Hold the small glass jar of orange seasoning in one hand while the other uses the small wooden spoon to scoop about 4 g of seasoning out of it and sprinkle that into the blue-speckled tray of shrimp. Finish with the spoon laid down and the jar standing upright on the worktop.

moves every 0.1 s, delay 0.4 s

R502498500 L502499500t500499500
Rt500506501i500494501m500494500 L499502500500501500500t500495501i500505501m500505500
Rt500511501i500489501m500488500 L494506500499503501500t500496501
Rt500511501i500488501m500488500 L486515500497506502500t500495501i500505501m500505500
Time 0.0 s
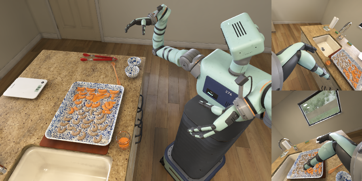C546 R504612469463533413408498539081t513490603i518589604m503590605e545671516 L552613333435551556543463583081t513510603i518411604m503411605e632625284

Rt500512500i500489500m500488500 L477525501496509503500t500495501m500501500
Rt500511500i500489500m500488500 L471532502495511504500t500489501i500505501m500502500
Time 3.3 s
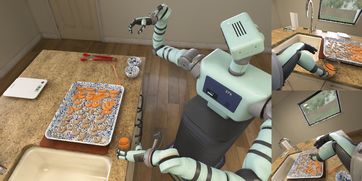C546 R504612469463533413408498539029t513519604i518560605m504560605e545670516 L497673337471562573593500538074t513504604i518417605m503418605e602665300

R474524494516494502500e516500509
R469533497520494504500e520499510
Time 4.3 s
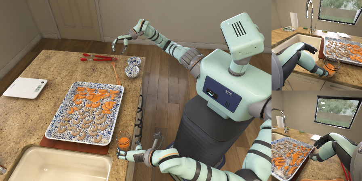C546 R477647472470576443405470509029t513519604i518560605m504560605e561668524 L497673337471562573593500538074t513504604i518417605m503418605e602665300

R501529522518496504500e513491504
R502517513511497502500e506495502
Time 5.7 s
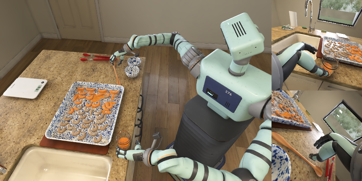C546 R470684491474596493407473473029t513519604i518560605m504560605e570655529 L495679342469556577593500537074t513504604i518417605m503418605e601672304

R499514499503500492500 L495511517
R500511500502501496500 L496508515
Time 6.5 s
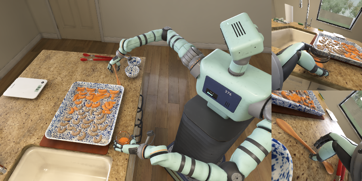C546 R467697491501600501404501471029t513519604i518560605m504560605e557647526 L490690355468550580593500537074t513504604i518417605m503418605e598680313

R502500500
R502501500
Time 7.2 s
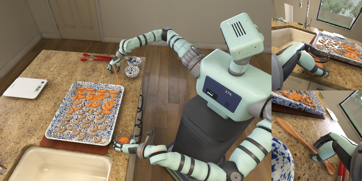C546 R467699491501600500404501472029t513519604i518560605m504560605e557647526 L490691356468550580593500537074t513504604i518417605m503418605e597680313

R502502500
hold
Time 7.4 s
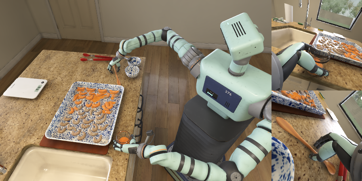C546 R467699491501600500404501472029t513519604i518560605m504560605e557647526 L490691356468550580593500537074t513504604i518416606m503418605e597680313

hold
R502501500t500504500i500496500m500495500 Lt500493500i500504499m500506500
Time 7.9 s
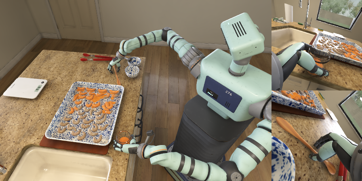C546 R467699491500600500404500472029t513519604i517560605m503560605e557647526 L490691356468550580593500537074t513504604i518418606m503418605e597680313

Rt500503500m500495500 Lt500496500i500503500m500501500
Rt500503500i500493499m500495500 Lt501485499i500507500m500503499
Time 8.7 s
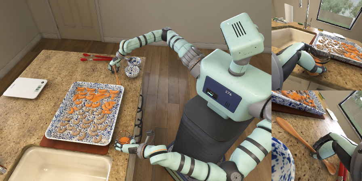C546 R467699491501600500404501472013t513526604i517553605m504549605e557647526 L490691356468550580593500537052t513492604i518429605m503427605e597680313

Rt500499500i500495500m500500499
Ri500495500
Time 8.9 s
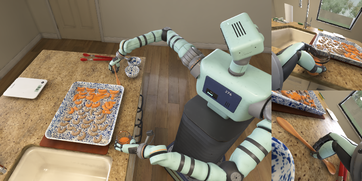C546 R467699491501600500404501472010t513527604i517551605m503547605e557647526 L490691356468550580593500537051t513492604i517429605m503427605e597680313

Rt500503500i500498500m500499500
Rt500507498i500497498m500498499
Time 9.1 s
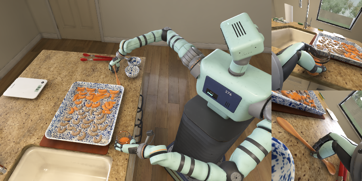C546 R467699491501600500404501472008t513527605i517548605m503547606e557647526 L490691356468550580593500537051t513492604i517429605m503427605e597680313

Rt501511497i500495497m500497499
Ri500494497
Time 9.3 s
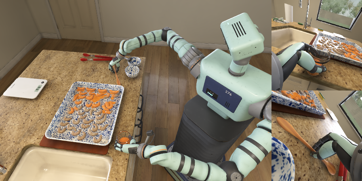C546 R467699491501600500404501472009t513526604i518546606m503547605e557647526 L490691356468550580593500537051t513492604i517429605m503427605e597680313

Ri499493497m500496498
hold
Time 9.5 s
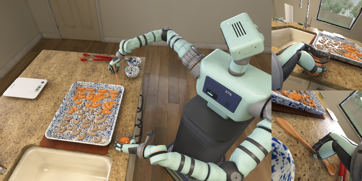C546 R467699491501600500404501472008t513526605i518546606m503547605e557647526 L490691356468550580593500537051t513492604i517429605m503427605e597680313

hold
R502498500m501496499 L502496500
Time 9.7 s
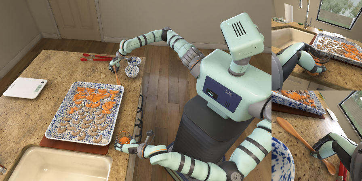C546 R467699491501600500404501472006t513527604i518546605m503546605e557647526 L490691356468550580593500537051t513492604i517429605m503427605e597680313

R502495501 L501492500
R502487500 L501483500
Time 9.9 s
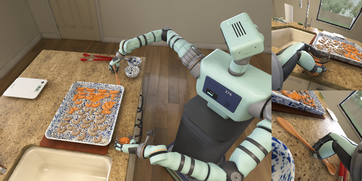C546 R467699491501600500404501472005t513528604i518545605m503546605e557647526 L490691356468550580593500537051t513492604i517429605m503427605e597680313

R502479499 L502475500
R503469498500499500500 L503466500
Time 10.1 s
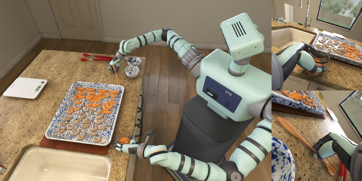C546 R467699491501600500404501472005t513528604i517545605m503546605e557647526 L490691356468550580593500537051t513492604i517429605m503427605e597680313

R504462496499498500500e498501499 L503462500500500501500e495485496
R509466488496496500500e500506500 L503469500500500503500
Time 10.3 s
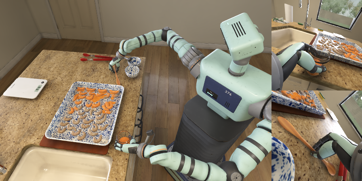C546 R467699491501600500404501472005t513528604i517545605m504546605e557647526 L490689356468550580593500537051t513492604i517429605m503427605e597680313

R515473478493493500500 L503479500501499505500
R521479469490489500500 L504487500502499507500
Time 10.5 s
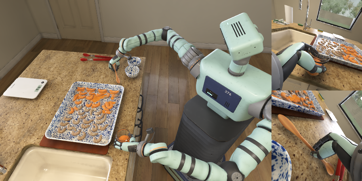C546 R467693491501600500404501472005t513528604i517545605m504546605e558645526 L490683356468550580593500537051t513492604i517429605m503427605e596675311

R525483463488487500500 L504494500502500508500
R527485460487487499500 L505497501501500508500
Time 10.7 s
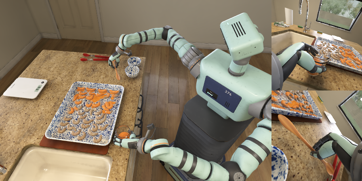C546 R468687490501600500404501470005t513527604i517545605m504546605e558646526 L490677356467550580593500537051t513492604i517429605m503427605e596674311

R526486460487486499500 L505496501501499508500
R526487460486486499500 L504496501502499508500
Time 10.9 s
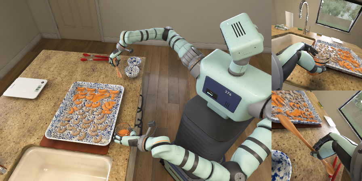C546 R471681486501600495406499466005t513527604i517545605m504546605e559647526 L490672356465548580592503538051t513492604i517429605m503427605e596673310

R526487460486486499500 L504497501502499508500
R526487460486486500500 L505497501501500508500
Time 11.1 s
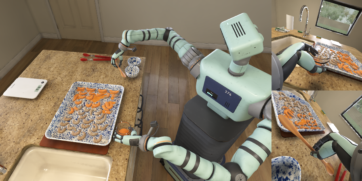C546 R476677477502599486410496457005t513527604i517545605m504546605e560649527 L490671356462545581592508538051t513492604i517429605m503427605e597676310

R526486460486486500500 L505496500501500507500
R526486460486486499500 L504496500502499507500
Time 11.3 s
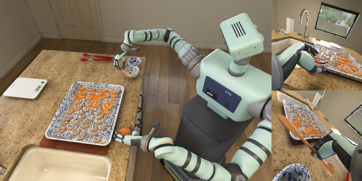C546 R483674466505597475416491447005t513527604i517545605m504546605e561652527 L491670356458541581591515539051t513492604i517429605m503427605e599679311

R526487459486486499500 L504496500502499508500
R526487459487486500500 L504496501502499508500t501471494i500518498m501511499
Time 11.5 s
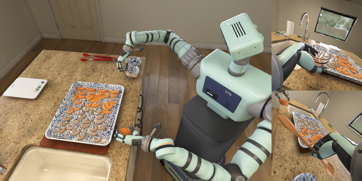C546 R487672460508595469420487441005t513527604i517545605m504546605e561653527 L491670356456539581590518540051t513492604i517429605m503427605e600681311

R526486459487487500500 L505497501502499508500
R526486459486487499500 L505497501501500508500
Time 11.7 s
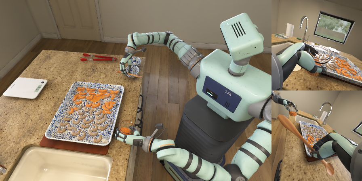C546 R492669451511591460427480435005t513527604i517545605m504546605e560655526 L492669356454536581589523540051t513492604i517429605m503427605e601683311

R526487459486486499500 L504496500501500508500
R526487459486486500500 L504496500502499508500
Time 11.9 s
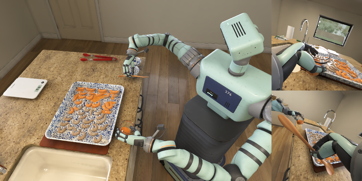C546 R498666442516587453434474430005t513527604i517545605m504546605e558658525 L492669356452532582587528541051t513492604i517429605m503427605e602685312

R525487459486486500500 L504497501502499508500
R525487459487486499500 L505496501501500508500
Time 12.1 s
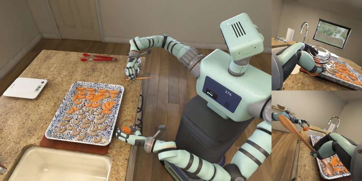C546 R503664433521582447441467426005t513527604i517545605m504546605e555660523 L493668356449528582585532542051t512492604i517429605m503427605e603688313

R525486459488487499500t500509497i500495498e470505478 L505496502501500508500
R524485458492489499500e466493476 L504495504502500508500e499484486
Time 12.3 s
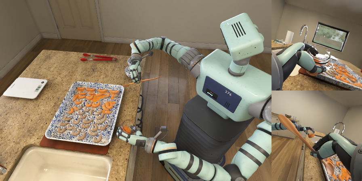C546 R509661423527576442449460424005t513527604i517545605m504546605e550662521 L494668356448524582583537542051t512492604i517429605m504427605e604689313

R522484457498490499500e462478473 L504496501502499507500e498472478
R518483458505492499500e460459471 L505497498501499506500e498474481
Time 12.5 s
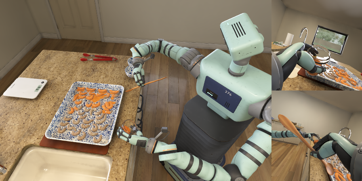C546 R516657412535569437459451423005t513527604i517545605m504546605e542666515 L494667357445519582579542544051t512492604i517429605m504427605e605690313

R514482461510494498500e463450468 L505496499501499506500e498483490
R512482462513496498500e465463460 L505496501502500507500e498492496
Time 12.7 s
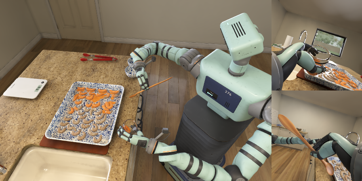C546 R520655406541565435464446424005t513527604i517545605m504546605e539666513 L494667357444516582577546544051t512492604i517429605m504427605e605689313

R511482462515497499500e464482450 L505495502501500507500t504471494e497496499
R511481460516496499500e465486441 L504496502501500507500
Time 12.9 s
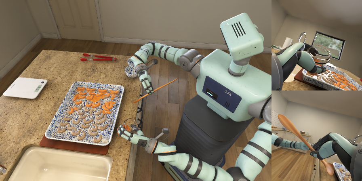C546 R525652396546563438470445422005t513528604i517545605m504546605e530661507 L495666357443511581574549545051t511492604i517429605m504427605e605684308

R512480457516496499500e469484432 L504496501502500507500
R514479454517496499500e476478428 L505496501502499508500
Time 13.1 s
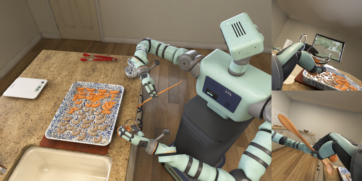C546 R528649388550567445474452416005t513528604i517545605m504546605e522650501 L495666357442508581572552546051t511492604i517429605m504427605e605681306

R515480453518496499500 L505497501501499508500
R511483458516496500500 L505496501501499508500
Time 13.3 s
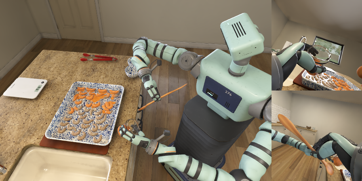C546 R531645378553573458477465409005t513528604i517545605m504546605e511644483 L496665357441503581568556547051t512492604i517429605m504427605e604680306

R503492469512497500500 L504496501501500507500
R495499480508498500500 L503496501501500506500
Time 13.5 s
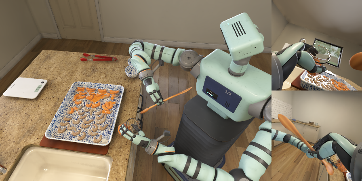C546 R532642371555576466479473406005t513528604i517545605m504546605e508642476 L496665357441500581566559548051t513492604i517429605m504427605e604680306

R490504492 L503496502501500505500
R491505499501500500500
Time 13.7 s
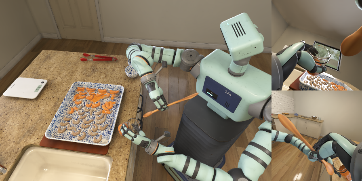C546 R535638362557579479483487402005t513528604i517545605m504546605e504636460 L497664357441496580561562549051t513492604i517429605m504428605e604681307

R496502501500501500500
hold
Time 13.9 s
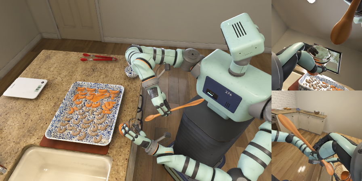C546 R536636355558581489486497401005t513528604i517545605m504546605e504632449 L497664357441492580558565549051t513492604i517429605m504428605e603681308

hold
hold
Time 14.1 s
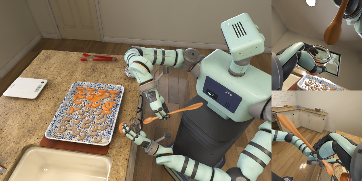C546 R534637352558581492487500401005t513528604i517545605m504546605e504632446 L498663357441489580555567550051t513492604i517429605m504428605e603682308

R499500499502498500500 L502498500500499501500
R495502498503495501500
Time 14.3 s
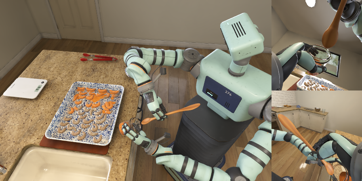C546 R532638353558581492487500401005t513528604i517545605m504546605e504633446 L498663358441488580555567550051t513492604i517429605m504428605e603682308

R490506497504493501500 L501498501500500500500
R486509497504493500500
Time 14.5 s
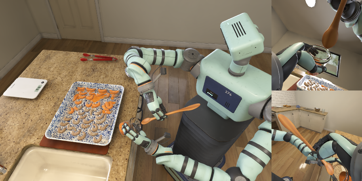C546 R532638353558581492486500401005t513528604i517545605m504546605e504633446 L498663358441488580555567550051t513492604i517429605m504428605e603682308

R482513500503496499500 L502498500
R480515503501499498500
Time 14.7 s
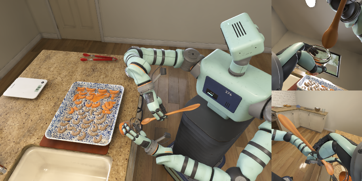C546 R532638352558581494487501401005t513528604i517545605m504546605e504633445 L498663357441488580554567550051t513492604i517429605m504428605e603682309

R481514504
R483512503500500499500
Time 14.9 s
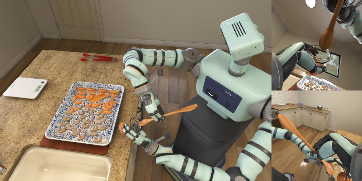C546 R528640352558581501494505400005t513528604i517545605m504546605e504634441 L498663358441488580554567550051t513492604i517429605m504428605e603682309

R486511502500500499500m500496498
R490509502
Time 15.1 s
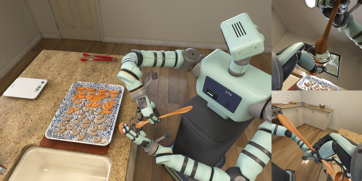C546 R525643352559581503496507400005t513528604i517545605m504546605e504635441 L498664357441488580554567550051t513492604i517429605m504428605e603682309

R494506501500500502500
R498503501500500504500
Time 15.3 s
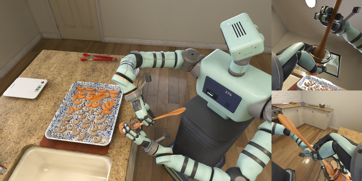C546 R521646353560580503496507400005t513528604i517545605m504546605e503637442 L498664357441488580554567550051t513492604i517429605m504428605e603682309

R503503500501500509500
R506503500502500513500
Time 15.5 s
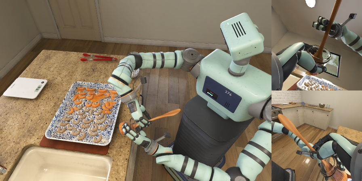C546 R516650353561579503497507400005t513528604i517545605m504546605e503640442 L498664358441488580554567550051t513492604i517429605m504428605e603682309

R507503499503500515500
R506504499503500515500
